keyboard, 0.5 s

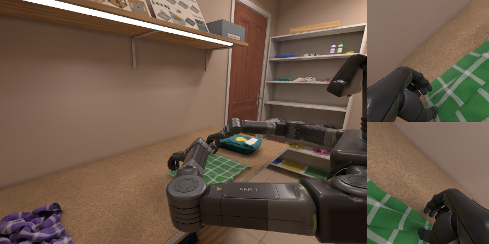R 173 436 1034, -12 99 11, -74 -17 65, 30, tips 15 25 124, 21 69 125, 4 69 125, -13 70 122, -27 72 110. L -15 435 785, -15 97 19, 61 24 -76, 32, tips 15 -24 124, 21 -70 125, 4 -70 125, -12 -71 122, -28 -73 110. Base. Camera 468, 0 24 97, 100 0 0

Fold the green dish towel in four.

R> a5 r1 w4 i1 j2 z11 thumb 0 -6 0 index 0 6 0 middle 0 6 0 ring 0 6 0 little 0 6 0 L> d2 r2 s1 i3 j2 z15 thumb 0 9 0 index 0 -9 0 middle 0 -8 0 ring 0 -8 0 little 0 -9 0
